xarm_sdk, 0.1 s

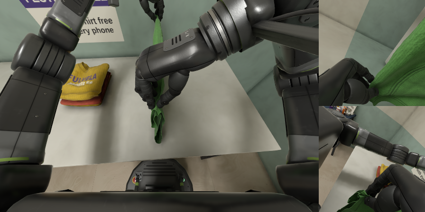R 266 12 271, -9 18 -98, 8 98 18, 1, tips 14 35 125, 21 50 126, 6 51 126, -12 48 122, -28 49 110. L 687 12 270, 41 -25 -88, 0 96 -28, 0, tips 15 -41 125, 20 -57 125, 1 -51 127, -13 -47 122, -28 -49 109. Base. Head 0 50. Camera 144 0 459, 52 0 -86, 0 -100 0
right.set_servo_cartesian([266.2, 12.0, 270.9, 169.7, -5.8, 176.5])
right.set_gripper_position(10)
right.move_thumb(14.2, 34.6, 124.7)
right.move_index(20.8, 50.3, 125.6)
right.move_middle(5.7, 51.2, 126.1)
right.move_ring(-12.3, 47.5, 121.9)
right.move_little(-27.9, 49.3, 109.6)
left.set_servo_cartesian([687.3, 12.3, 270.2, -162.6, 22.9, -172.8])
left.set_gripper_position(0)
left.move_thumb(15.1, -40.8, 125.0)
left.move_index(20.1, -56.5, 124.9)
left.move_middle(1.1, -50.7, 127.1)
left.move_ring(-12.8, -47.1, 121.9)
left.move_little(-27.9, -49.2, 109.2)
base.move(0.0, 0.0, 0.0)
head.move(0.1, 50.0)

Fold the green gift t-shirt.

right.set_servo_cartesian([266.5, -3.3, 256.8, 171.5, -6.2, 176.3])
right.set_gripper_position(0)
right.move_thumb(19.7, 70.9, 107.6)
right.move_index(19.0, 29.3, 115.6)
right.move_middle(5.1, 39.9, 120.0)
right.move_ring(-12.2, 47.7, 121.6)
right.move_little(-27.8, 49.3, 109.6)
left.set_servo_cartesian([686.6, -2.9, 256.8, -163.5, 22.5, -173.6])
left.move_thumb(19.8, -76.4, 106.4)
left.move_index(19.6, -39.9, 117.8)
left.move_middle(5.4, -37.7, 120.0)
left.move_little(-27.8, -50.0, 109.2)
base.move(-0.1, 0.2, 0.0)
head.move(0.3, 50.0)
